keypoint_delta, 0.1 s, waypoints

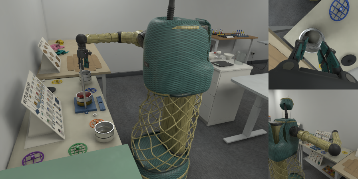R -413 548 1501, 1 100 0, -58 0 -81, 42. Base. Camera 698, 2 45 89, 100 -4 0

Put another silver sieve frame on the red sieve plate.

R500504500524500532476500468 B500500500
